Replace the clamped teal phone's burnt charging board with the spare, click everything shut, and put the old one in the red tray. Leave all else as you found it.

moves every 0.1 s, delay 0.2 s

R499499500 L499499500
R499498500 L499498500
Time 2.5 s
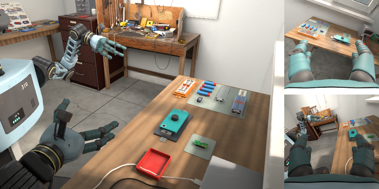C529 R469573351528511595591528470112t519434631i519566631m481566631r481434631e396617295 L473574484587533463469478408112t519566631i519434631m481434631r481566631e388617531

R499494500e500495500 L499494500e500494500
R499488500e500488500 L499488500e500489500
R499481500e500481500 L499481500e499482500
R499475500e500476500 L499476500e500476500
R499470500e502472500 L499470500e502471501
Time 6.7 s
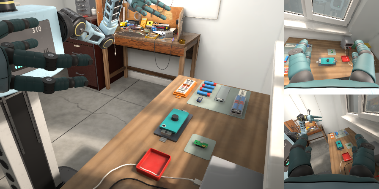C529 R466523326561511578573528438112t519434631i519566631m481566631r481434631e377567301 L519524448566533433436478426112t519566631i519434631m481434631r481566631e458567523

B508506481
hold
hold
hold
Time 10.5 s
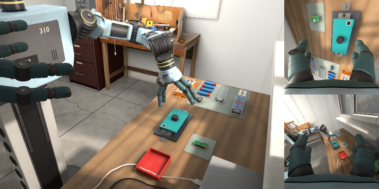C529 R463523322566511574569528433112t519434631i519566631m481566631r481434631e373567302 L535601420532593484419536547112t519566631i519434631m481434631r481566631e496556502

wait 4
L498499501
hold
hold
hold
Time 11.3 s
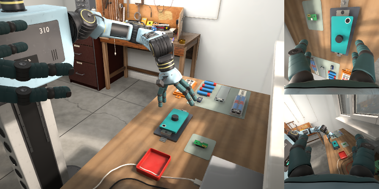C529 R463523322566511574569528433112t519434631i519566631m481566631r481434631e373567302 L535601420532593485420535548112t519566631i519434631m481434631r481566631e496556502

L499499500501500502500t500497500i500504500m500504500r500496500
L500499500503500504500t500488500i500512500m500512500r500488500
L501499500505500509500t500488500i500512500m500512500r500488500
L501500500506500513500t500489500i500511500m500511500r500489500
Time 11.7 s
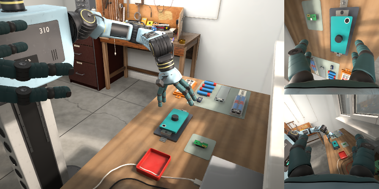C529 R463523322566511574569528433112t519434631i519566631m481566631r481434631e373567302 L535601420531594486419534548112t519564631i519436631m481436631r481564631e496556502

L501504500507500517500t500496501i500507501m500507501r500493501
L500509500508500518500t500480501i500531500m500531500r500469500
L500517500508500517500t500493500i500510501m500510501r500490501
L499524500506500513500t500476498i500535495m500535495r500465495
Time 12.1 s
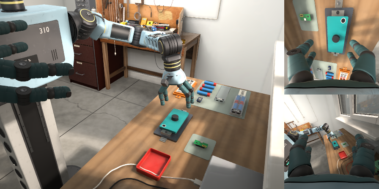C529 R463523322566511574569528433112t519434631i519566631m481566631r481434631e373567302 L536603420513599494415514550080t519549632i519453632m481453632r481547632e500560494

L499532500504500508500t500508498i500487498m500487498r500513498
L499536501t500510499
L499535501501500501500
L499530501
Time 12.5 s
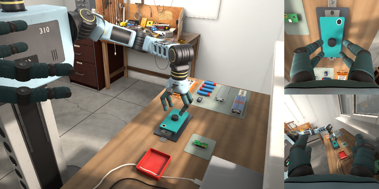C529 R463523321566511574569528433112t519434631i519566631m481566631r481434631e373567302 L535613420500600500414500551066t519543631i519461632m481461632r481539632e501564488

L499523501
L500515501
hold
L499502500
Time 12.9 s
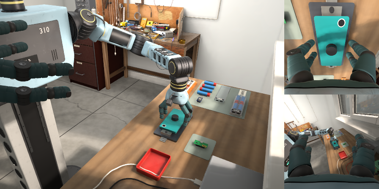C529 R463523321566511574569528433112t519434631i519566631m481566631r481434631e373567302 L535621420500600501414500551083t519549631i519451631m481451631r481549631e500566488

L499500500
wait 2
Lt500488500i500513500m500513500r500487500
hold
Lt500488500i500512500m500512500r500488500
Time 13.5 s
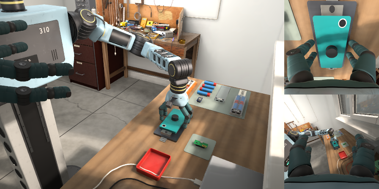C529 R463523321566511574569528433112t519434631i519566631m481566631r481434631e373567302 L535623420500600501414500551083t519549631i519451631m481450631r481549631e499567488

Lt500497500i500505500m500505500r500495500
Lt500480497i500531494m500531494r500469494
Lt500463489i500554479m500554479r500447479
Lt500456483i500562467m500562467r500438467
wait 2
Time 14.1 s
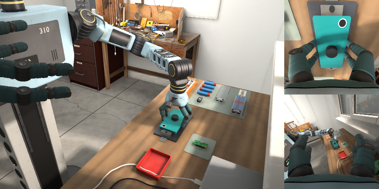C529 R463523321566511574569528434112t519434631i519566631m481566631r481434631e373567302 L535623420500600501414500551063t519539631i519460631m481460631r481540631e499567488

L500497500
L500495500t500458485
L500491500
L498487500
L496484499
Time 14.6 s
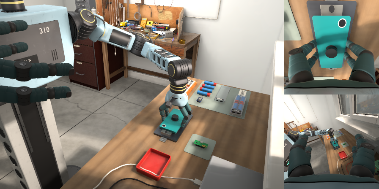C529 R464523322566511574569528434112t519434631i519566631m481566631r481434631e373567302 L535623420500600500414500551062t519538630i519460631m481460631r481539631e499567488

L488487496
L478490490
L465494484
L451497478
